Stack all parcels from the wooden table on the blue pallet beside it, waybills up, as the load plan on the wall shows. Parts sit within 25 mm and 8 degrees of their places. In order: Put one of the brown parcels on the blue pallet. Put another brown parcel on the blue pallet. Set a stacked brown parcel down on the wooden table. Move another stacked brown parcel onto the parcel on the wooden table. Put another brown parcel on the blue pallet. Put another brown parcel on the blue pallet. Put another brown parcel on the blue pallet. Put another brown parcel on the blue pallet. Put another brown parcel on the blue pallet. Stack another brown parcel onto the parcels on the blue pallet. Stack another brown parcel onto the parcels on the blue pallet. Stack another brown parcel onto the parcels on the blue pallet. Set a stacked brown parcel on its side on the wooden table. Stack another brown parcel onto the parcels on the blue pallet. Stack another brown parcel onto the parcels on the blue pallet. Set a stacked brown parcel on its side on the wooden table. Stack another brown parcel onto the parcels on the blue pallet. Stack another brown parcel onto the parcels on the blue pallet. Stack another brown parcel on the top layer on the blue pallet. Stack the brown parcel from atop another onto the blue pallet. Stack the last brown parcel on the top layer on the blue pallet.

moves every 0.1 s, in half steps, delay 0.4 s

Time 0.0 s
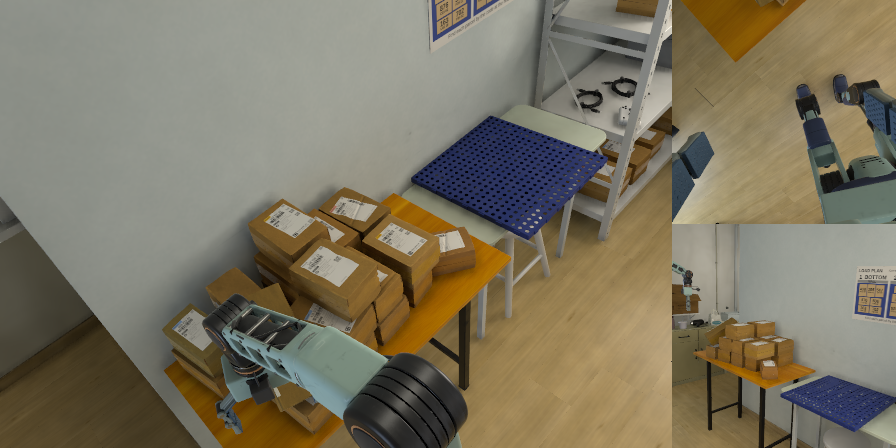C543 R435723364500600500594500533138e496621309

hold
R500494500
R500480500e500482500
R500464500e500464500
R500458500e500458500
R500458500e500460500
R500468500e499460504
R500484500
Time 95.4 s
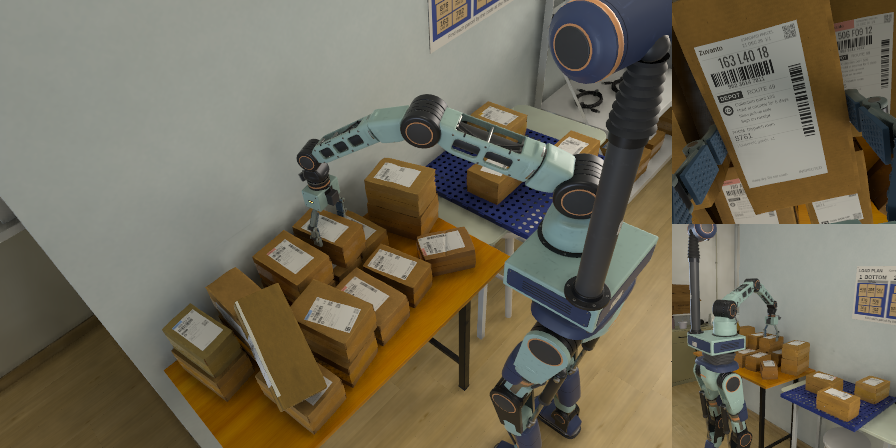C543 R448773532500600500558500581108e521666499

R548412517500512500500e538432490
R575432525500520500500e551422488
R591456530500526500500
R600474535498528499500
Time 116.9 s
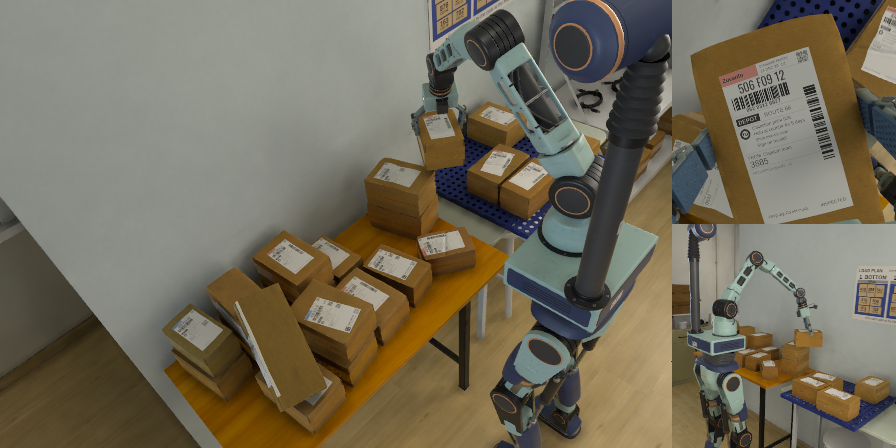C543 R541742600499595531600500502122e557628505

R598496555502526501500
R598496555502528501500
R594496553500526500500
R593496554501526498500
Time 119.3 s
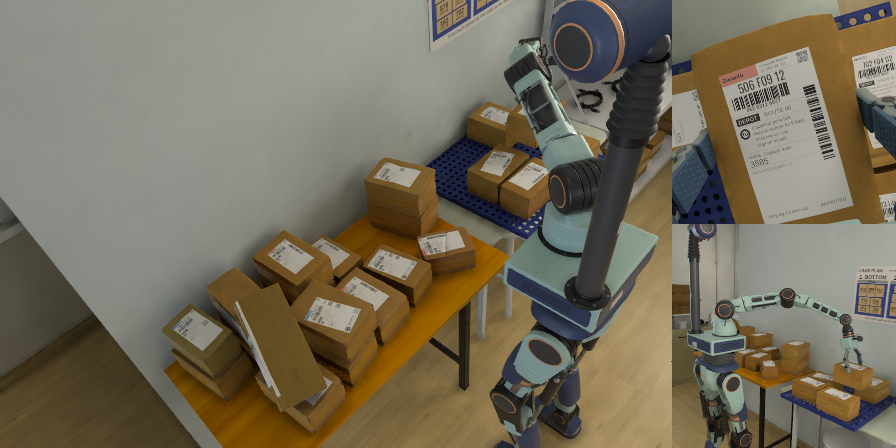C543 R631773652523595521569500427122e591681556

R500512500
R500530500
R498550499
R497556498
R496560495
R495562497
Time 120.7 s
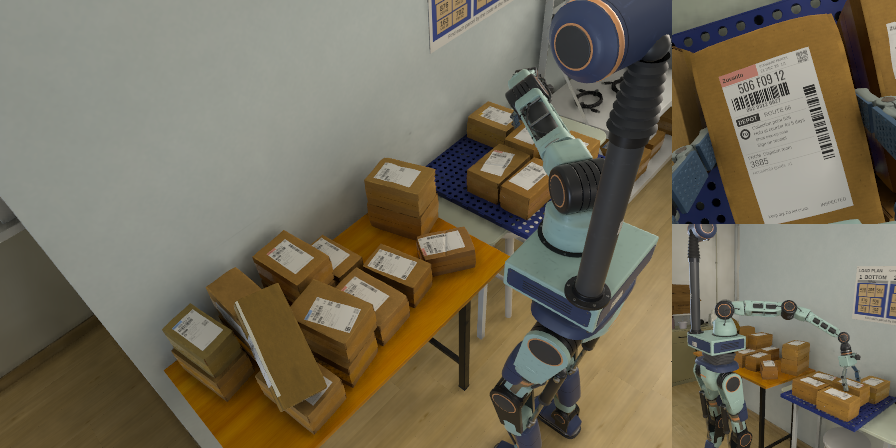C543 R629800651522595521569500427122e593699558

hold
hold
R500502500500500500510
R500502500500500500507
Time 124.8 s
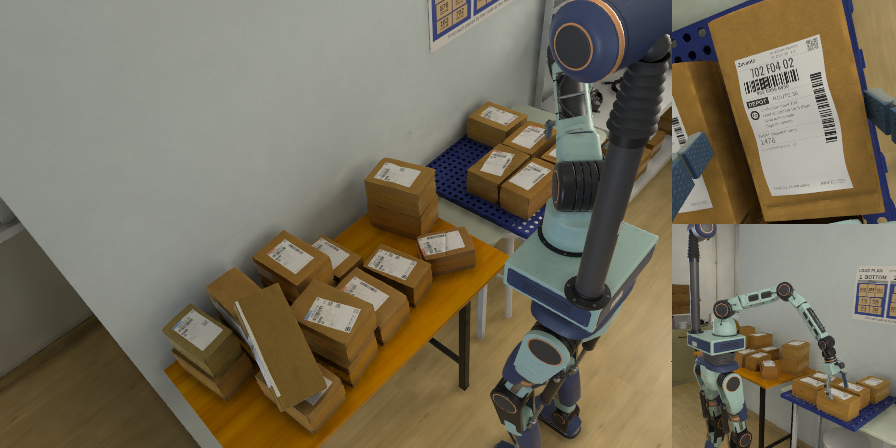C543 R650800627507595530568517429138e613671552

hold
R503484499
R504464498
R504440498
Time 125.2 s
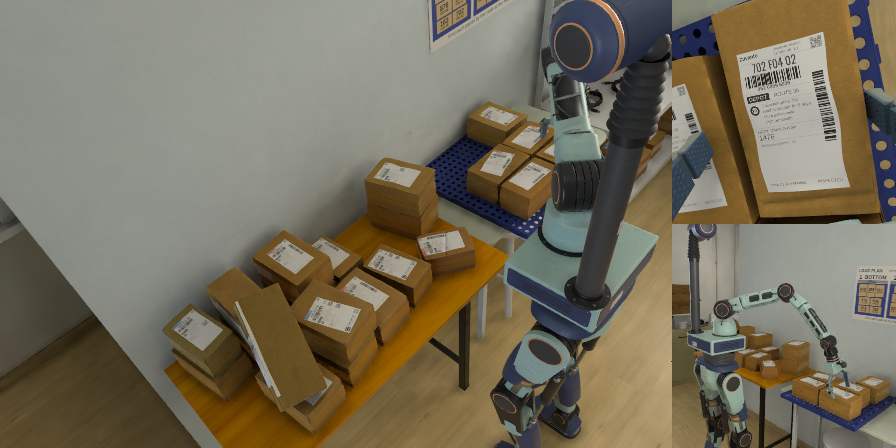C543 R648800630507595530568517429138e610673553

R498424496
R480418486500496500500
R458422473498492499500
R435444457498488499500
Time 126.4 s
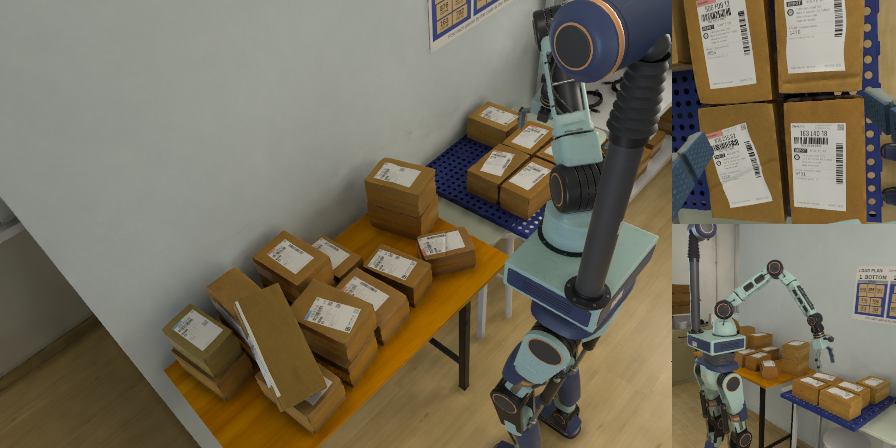C543 R622773613504595531581515443138e598642537

R407490441498480499500
R410490443498478499500
R409490442497478498500
R405490440497478498500
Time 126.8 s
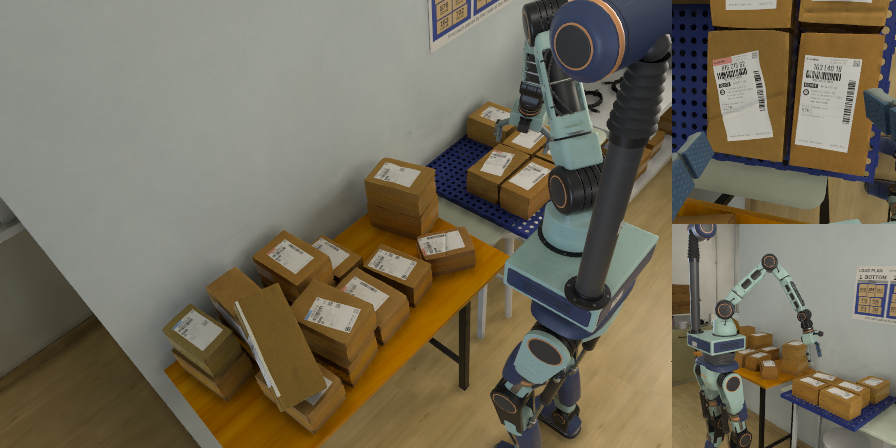C543 R599770598501595530590512457138e588632527

R405490440497478498500
R410490440498478496500
R409490442498478499500
R409492442498478499500
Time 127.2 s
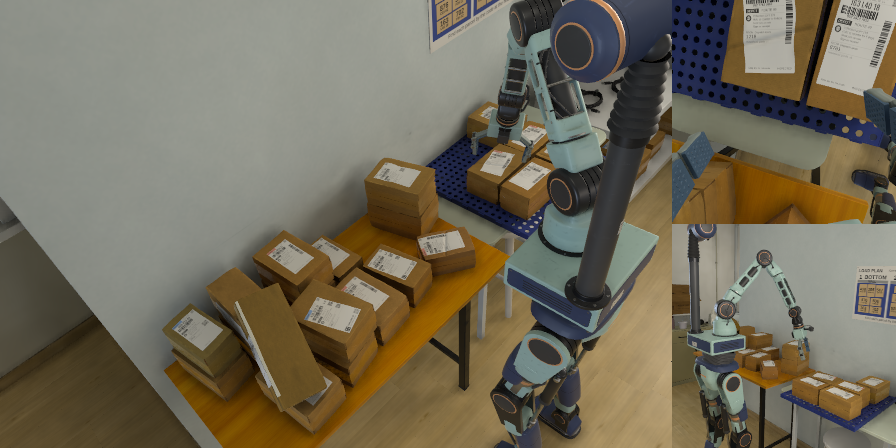C543 R581768587498596529595511471138e582628520

R409490442497480498500
R407490441498478496500
R407490441499478497500
R408490439498478499500
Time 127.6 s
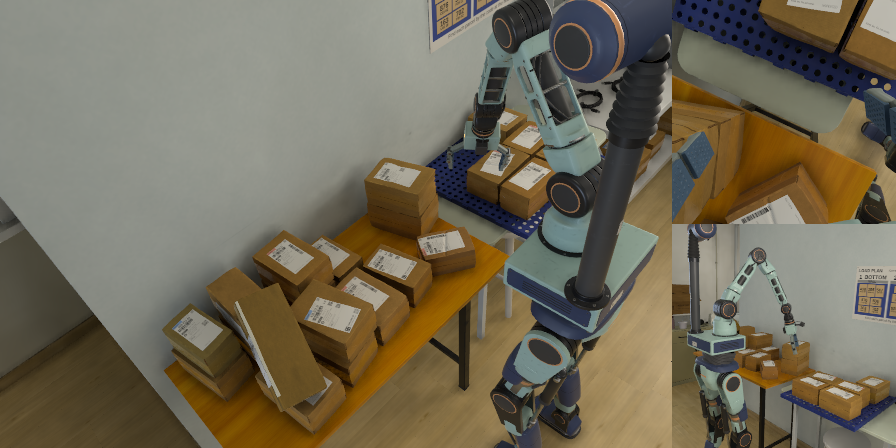C543 R561766574495596528599509487138e572624510

R409490442498478499500e463502448
R408490444498478499500
R408490439498478496500
R408490439498478496500
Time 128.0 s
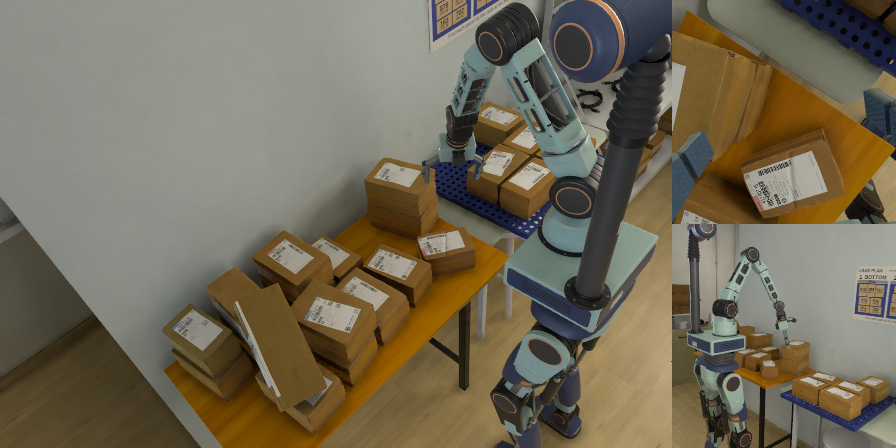C543 R538763559493597525600506506138e560622495

R407490441498478499500
R409490442498478499500
R407488441498478499500
R406490438498478499500
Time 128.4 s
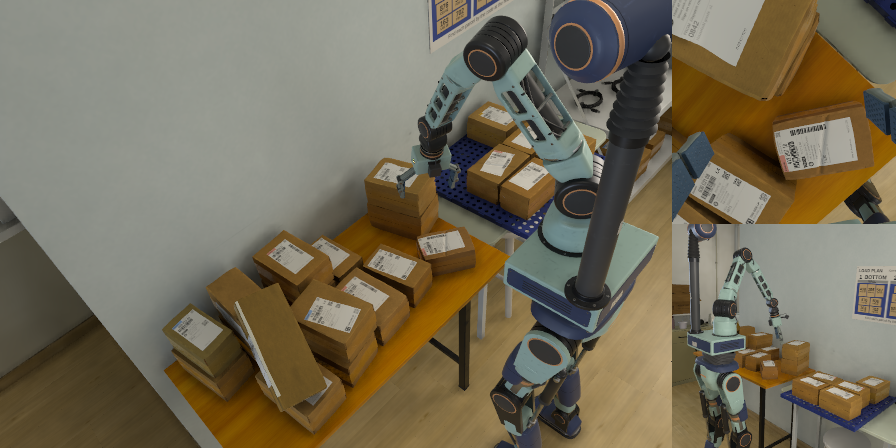C543 R520761548491597523598504520138e554623487

R408490439498478499500
R409490442498478499500
R409490442499478497500
R407490441499478497500
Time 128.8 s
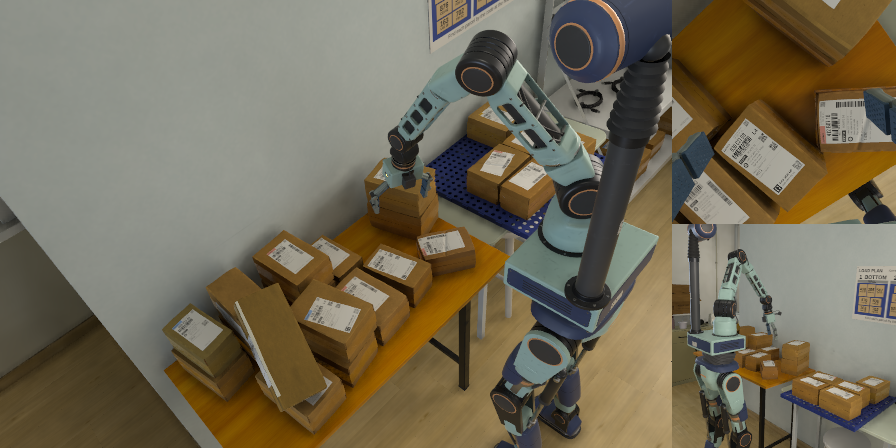C543 R500759535489597520593503536138e548625478

R406490438498480499500
R409490442498480499500
R409488442498480499500
R409490442498480499500
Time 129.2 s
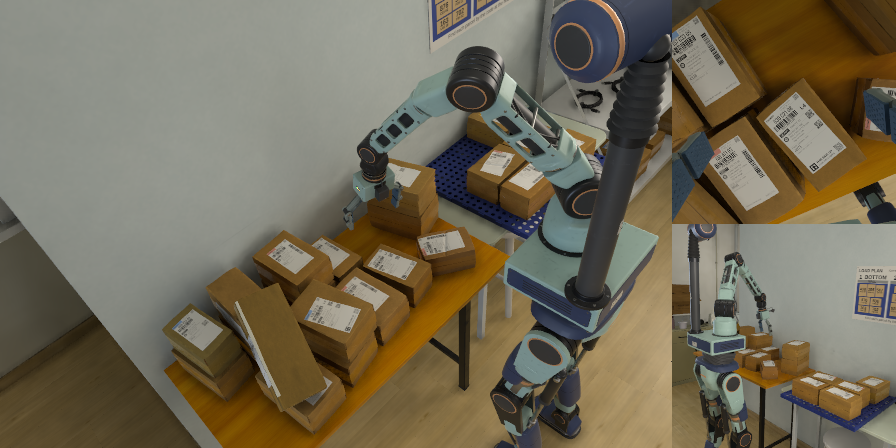C543 R480757522489598518586501551138e542629471

R408490439498480499500e463540483
R413490442498482499500e463544483
R417490447497482501500
R435494460497486501500
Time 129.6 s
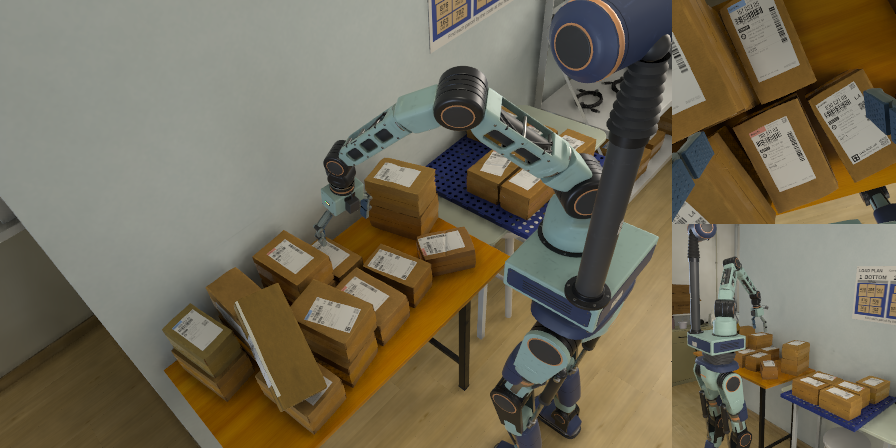C543 R459754509488598515577500564138e535636467

R457496475499492502500
R479496485499496502500
R493498496
hold
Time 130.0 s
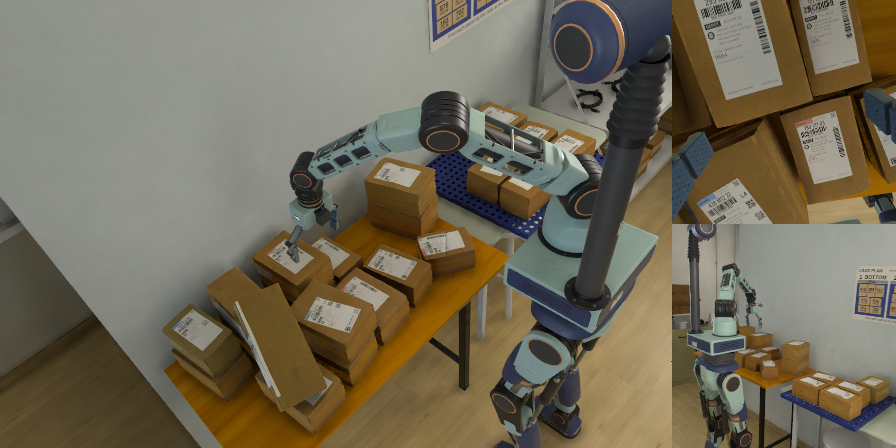C543 R441752497488599512568500574138e526645464

hold
R487510511499500502500
R471522525498500503500
R451538543494500506500
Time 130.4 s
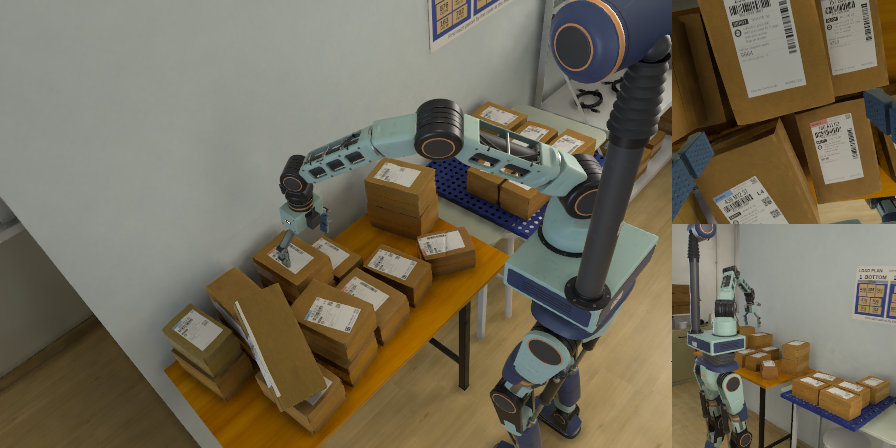C543 R437752494487599511566500575138e524649464

R439548553492502507500
R443550550492502507500
R452552542493500508500
R469548526
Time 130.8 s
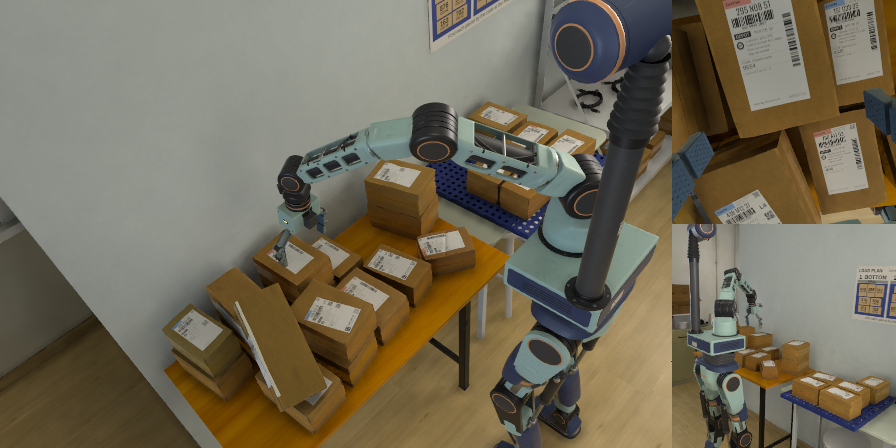C543 R432755498485598510566502575138e522652466

R485546510
R492534498
R494522494
R492512493503500499500
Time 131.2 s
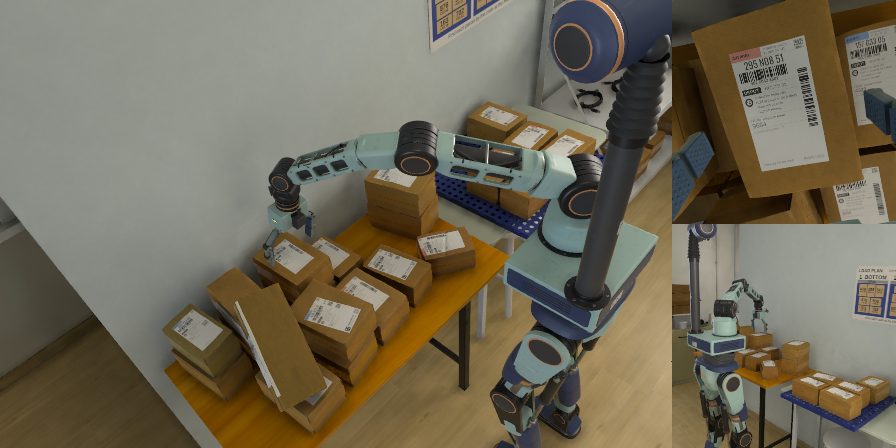C543 R421766508482598505566509574138e514669478

R494508494504500498500
R498506496505500496500
R498506496507500495500
R499508497507500495500
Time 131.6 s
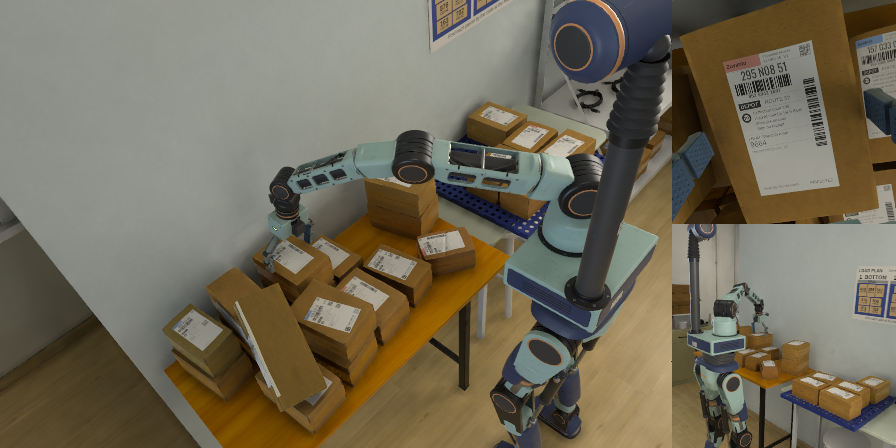C543 R419773507481598505566509574138e512676480

R499512497506500494500
R499518497
R498524499
R498518499
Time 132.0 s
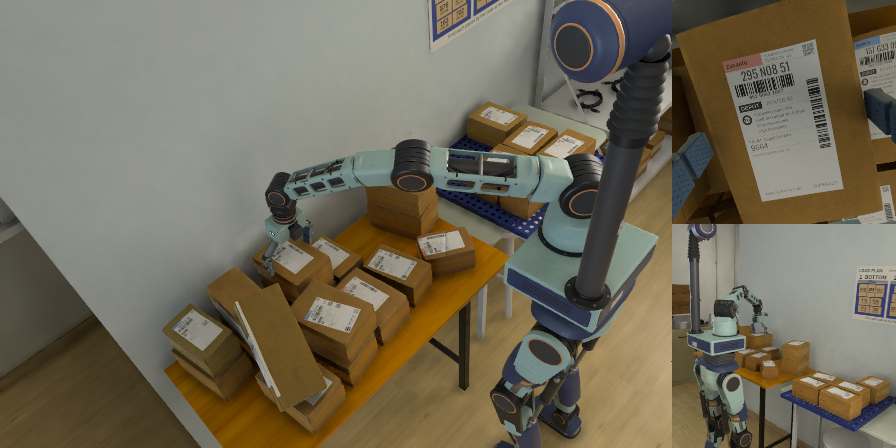C543 R419774507485598510566503575138e511680478

hold
hold
R498502499499500502490
hold
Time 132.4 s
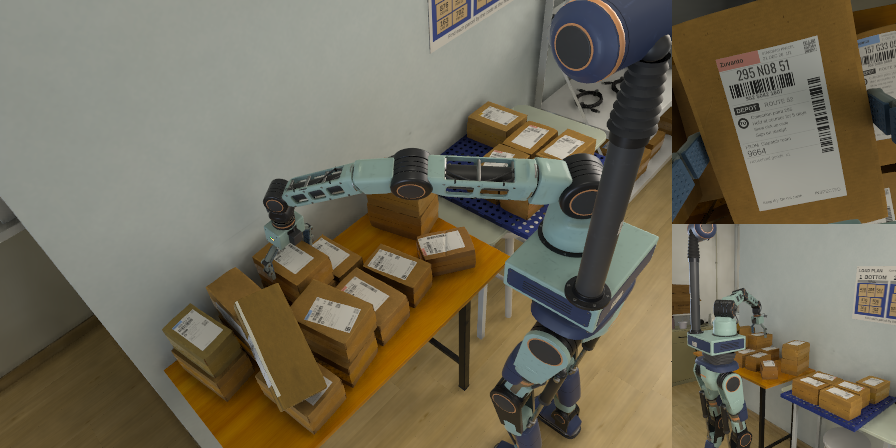C543 R419778507488599512566499575138e510685478

hold
hold
hold
hold
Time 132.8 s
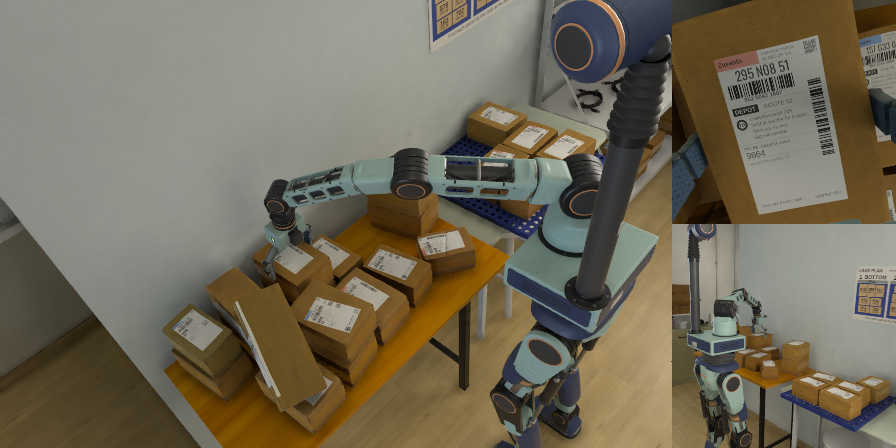C543 R419778507487599512566500575135e510685478

R498502499500500500494
hold
hold
hold
hold
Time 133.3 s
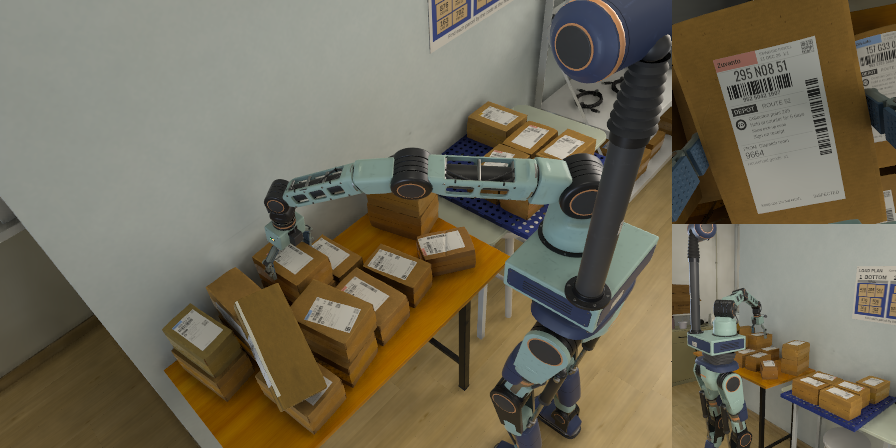C543 R419778507487598512566500575132e510685478

R498484499
R498464499
R499430502
R501404503
R504392505
R513392510
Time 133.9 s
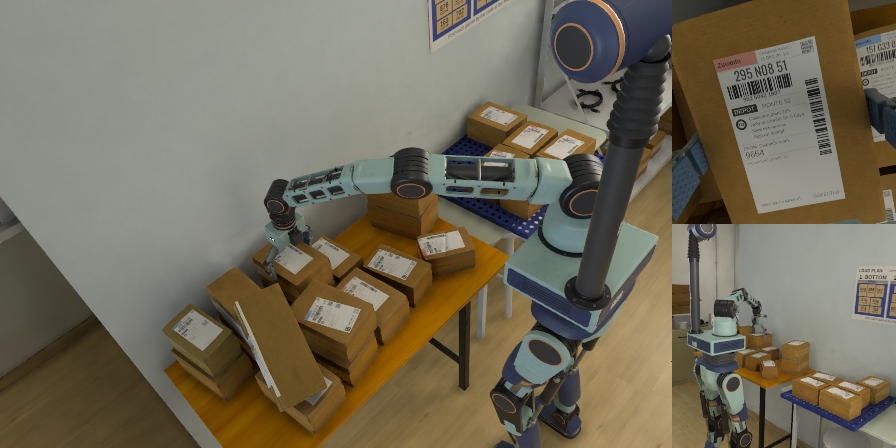C543 R419777507487599511566500575132e510685477

R534408525
R557430540500502500500
R576456556e543408497
R587478562
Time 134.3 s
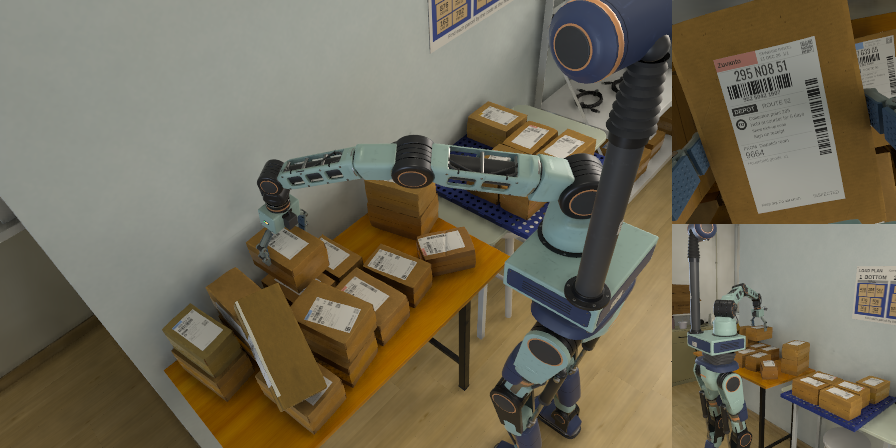C543 R419759507487598512566500575132e512675477

R590492564501502498500
R590494564
R587494565499502497500
R590494569
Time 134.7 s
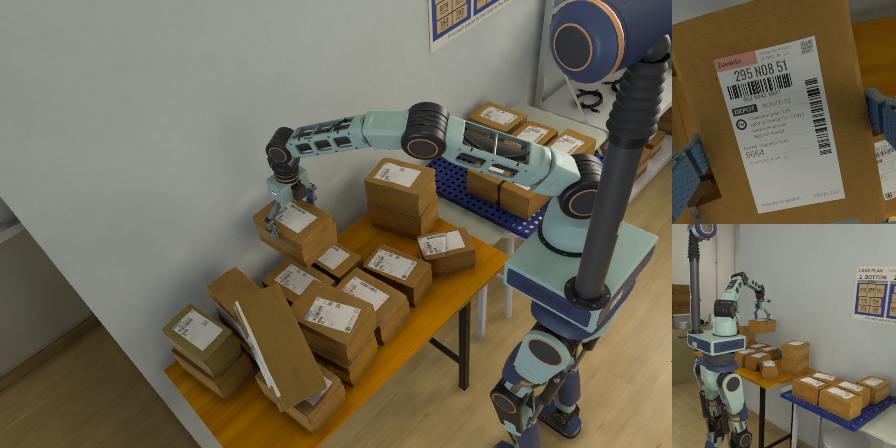C543 R430744515486598512567501574132e520656477

R587496569
R585496568501504498500
R582494569
R581494571
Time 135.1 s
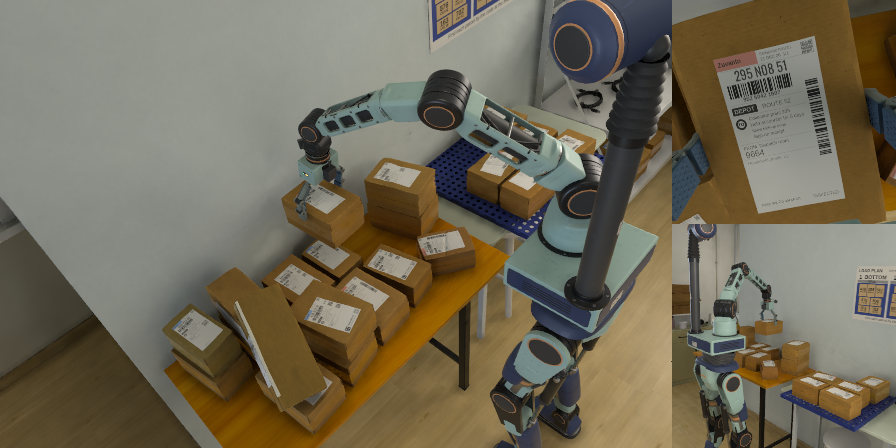C543 R450743530487598512567500574132e530642481

R583494572
R582494573500502500500
R580494572
R579494574499504497500e523494532
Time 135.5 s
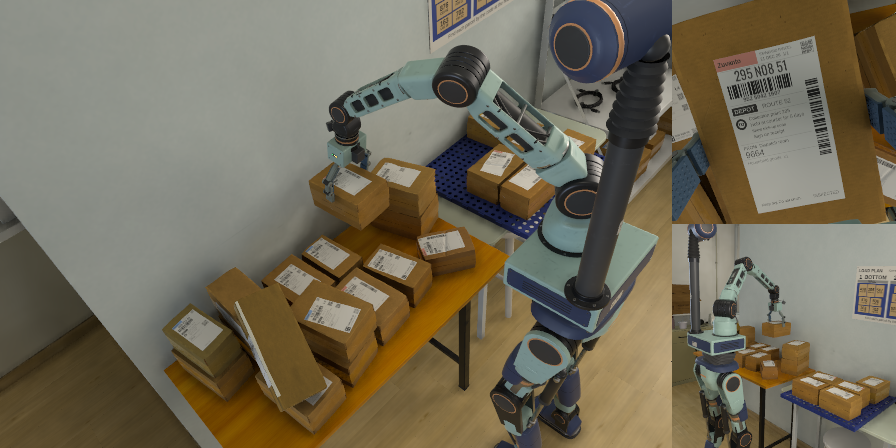C543 R468743545487598512569500573132e539634487

R581494575e520498533
R579496574e525498536
R578496576502502501500e528500539
R576494577e525504540
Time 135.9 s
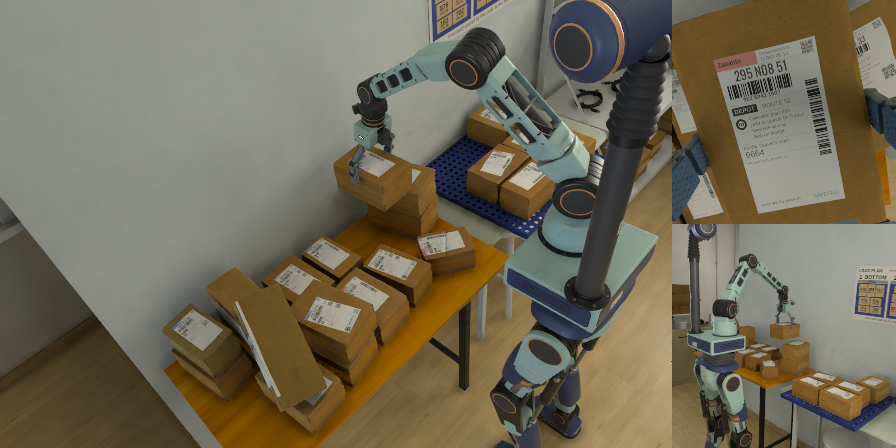C543 R487742561487598512569500572132e547631495

R577494578
R576494579501502498500
R575494581
R574494580502502501500
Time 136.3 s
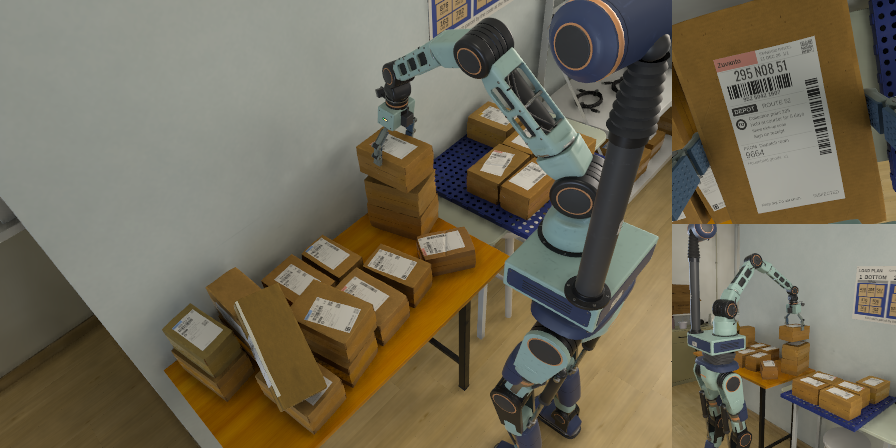C543 R504742578488599512570500571132e553630503

R573496582502504501500
R571494581
R570494582
R571498585503502499500
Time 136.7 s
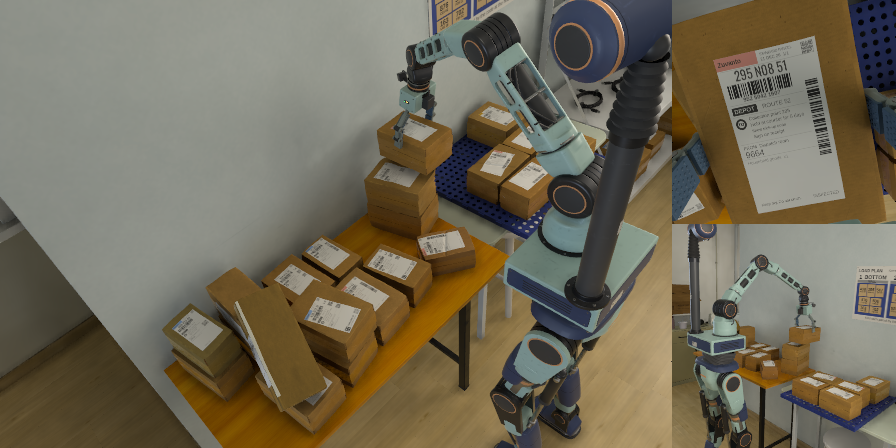C543 R521741595488599512571500571132e558633513

R568510581
R561528575
R547560555
R527588532e502554540
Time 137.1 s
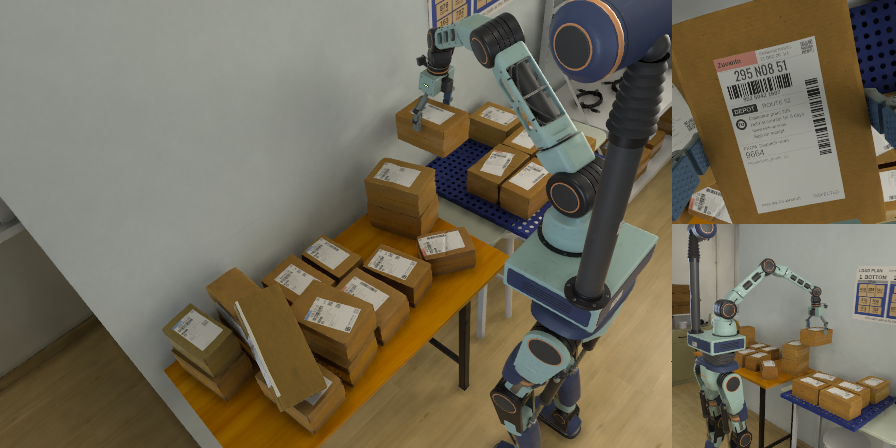C543 R536740614488599512572500570132e564639525

R511598513
R501592503
R498572496
R499546497
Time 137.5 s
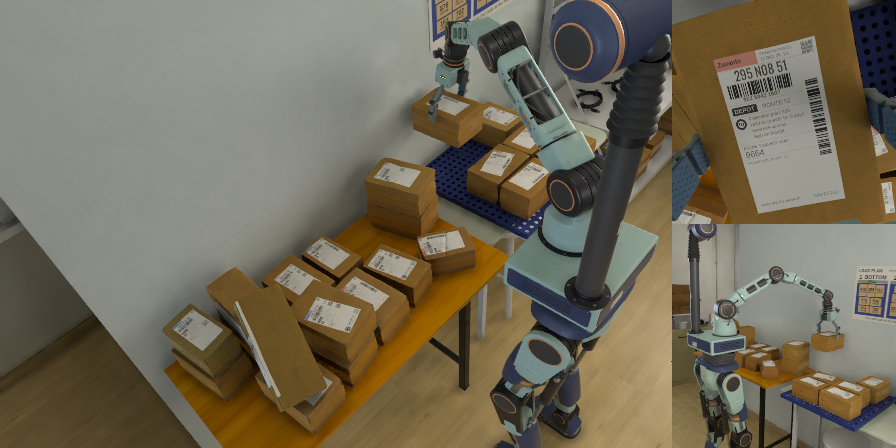C543 R550748629488599512572500569132e570651538

R499522497
hold
hold
hold
